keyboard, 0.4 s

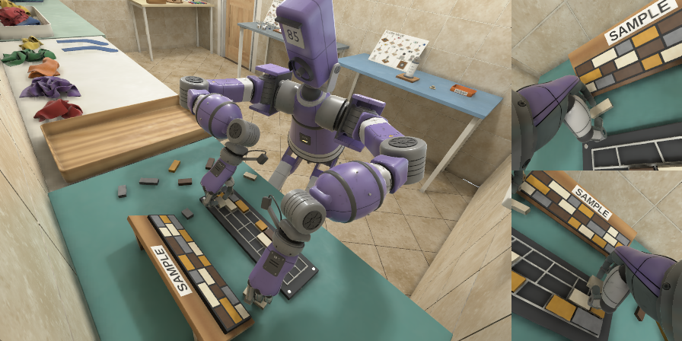R -49 560 508, 8 99 7, -75 10 -66, 9, tips 18 30 107, 18 63 108, 7 45 63, -10 43 56. L 75 571 268, 8 99 12, 56 -14 82, 15, tips 17 -26 107, 17 -68 108, 7 -44 74, -10 -40 66. Base. Camera 605, 7 64 76, 99 -10 0

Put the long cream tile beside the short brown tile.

R> d11 f6 s5 x9 L> s1
